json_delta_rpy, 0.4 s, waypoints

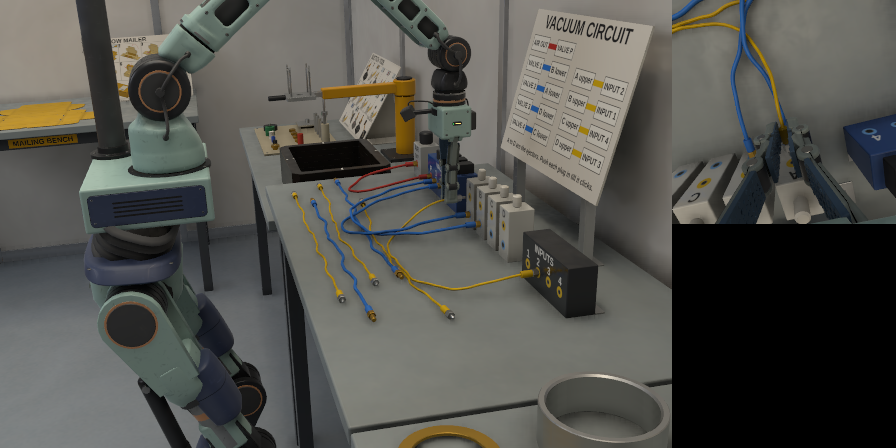R 576 33 81, 0 0 -100, 0 100 0, 10. Base. Camera 92 -1393 564, 16 93 -34, 98 -19 -5

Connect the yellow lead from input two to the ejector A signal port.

{"arm": {"position": {"x": 15.3, "y": 0.2, "z": 0.1}, "rotation": {"roll": -0.2, "pitch": -0.4, "yaw": 0.2}, "grip": 0.00}, "base": {"forward": -0.2, "left": 0.3, "turn_left": 0.0}}
